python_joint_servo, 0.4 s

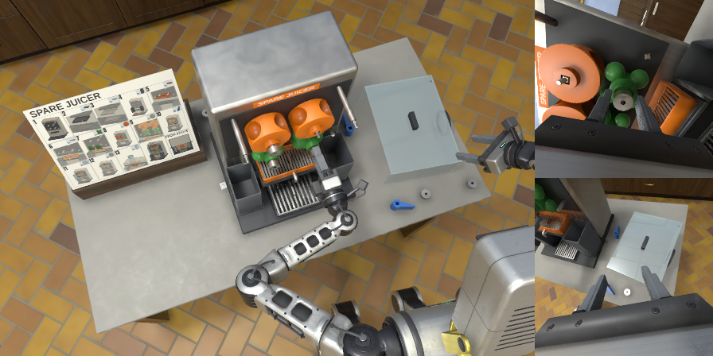R joints 46 42 -14 118 66 -100 9, 480 -213 336, 54 36 -76, 56 -83 0, 60. L joints 58 45 -81 117 -26 -77 6, 564 183 284, 99 13 0, 1 -7 -100, 42. Torso joints 406. Base. Camera 133 408 1430, 32 -6 -95, -20 -98 0
right.servo_j([0.811, 0.726, -0.248, 2.067, 1.144, -1.751, 0.156])
right.gripper.move(0.060)
left.servo_j([1.018, 0.792, -1.408, 2.035, -0.457, -1.347, 0.113])
left.gripper.move(0.042)
torso.move(0.406)
base.move(0.000, 0.000, 0.000)

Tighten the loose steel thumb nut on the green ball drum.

right.servo_j([0.812, 0.726, -0.249, 2.066, 1.144, -1.751, 0.156])
left.servo_j([0.813, 0.747, -1.164, 2.035, -0.513, -1.275, 0.893])
